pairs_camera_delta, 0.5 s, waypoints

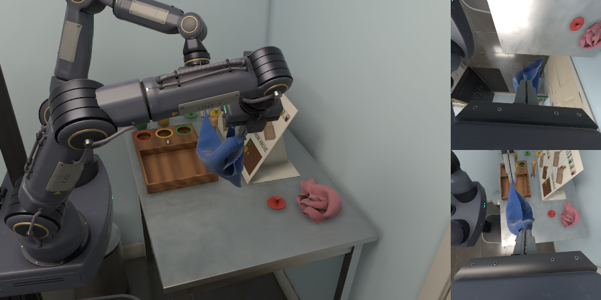R 36 -44 931, -17 39 90, 96 -14 24, 2. L -53 -97 1116, 14 99 -1, 96 -14 23, 2. Base. Camera 900, 2 -83 -56

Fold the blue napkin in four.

R: position x=-26 y=-2 z=+65 rotation rx=+11.2 ry=-0.9 rz=+3.7 grip=-2 | L: position x=+4 y=-110 z=-11 rotation rx=+19.6 ry=-5.0 rz=+3.8 grip=-2 | base forward=+0 left=+0 turn_left=+0.0
